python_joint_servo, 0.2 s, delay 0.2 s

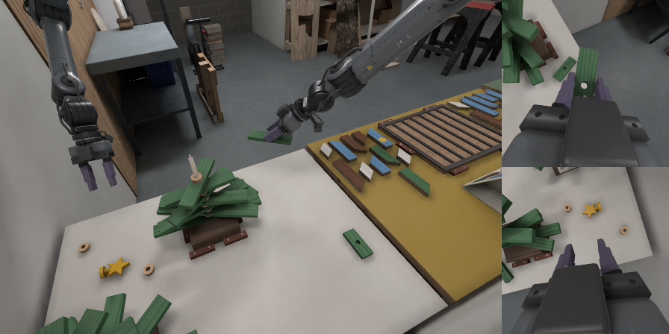R joints -16 56 -37 110 -10 -25 42, 333 -250 212, 49 32 -81, 54 -84 0, 46. L joints -21 71 -74 118 1 -1 -6, 1 176 229, 2 -70 -72, -100 -4 0, 39. Torso joints 682. Base. Camera 610 333 696, -66 -26 -70, -31 95 -6
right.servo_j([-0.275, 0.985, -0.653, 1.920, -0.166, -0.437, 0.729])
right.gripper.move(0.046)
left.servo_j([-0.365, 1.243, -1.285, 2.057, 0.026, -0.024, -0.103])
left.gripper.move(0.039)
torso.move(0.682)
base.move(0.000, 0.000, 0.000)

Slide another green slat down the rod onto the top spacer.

right.servo_j([-0.186, 0.814, -0.619, 1.658, -0.140, -0.491, 0.824])
left.servo_j([-0.474, 1.197, -1.268, 2.211, 0.306, -0.186, -0.022])
left.gripper.move(0.029)
